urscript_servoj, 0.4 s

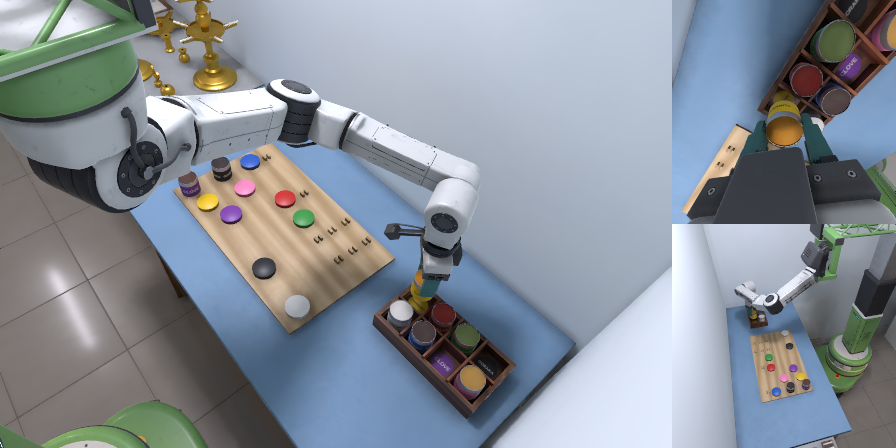R joints -23 66 97 86 -66 -82 -22, 760 -208 131, 0 0 -100, -69 -72 0, 49. Torso joints 553. Base. Camera 279 -461 935, 42 47 -78, 77 -64 3
servoj([-0.4082, 1.1487, 1.6968, 1.4954, -1.1539, -1.4248, -0.3820])
rq_move(123)
set_torso([0.553])
set_base([0.000, 0.000, 0.0000])

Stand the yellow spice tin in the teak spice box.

servoj([-0.3929, 1.1013, 1.7326, 1.4186, -1.1198, -1.3585, -0.3502])
rq_move(147)
set_torso([0.555])
set_base([0.000, 0.000, 0.0001])
